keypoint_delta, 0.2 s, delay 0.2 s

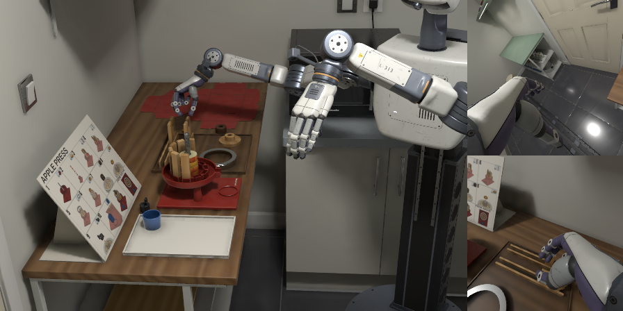R -211 907 2109, -3 90 -44, -100 -1 5, 23, tips 15 28 124, 24 66 126, 6 66 125, -10 40 66, -21 39 59. L 139 642 1300, 0 100 0, 59 0 81, 96, tips 15 12 123, 21 -106 124, 4 -106 125, -13 -107 122, -28 -104 102. Base. Camera 1059, -2 46 89, 100 4 0

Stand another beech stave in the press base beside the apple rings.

R502510517497500495489501503t500500500i500499500m500500500r500500500l500500500 L500500500 B500500500
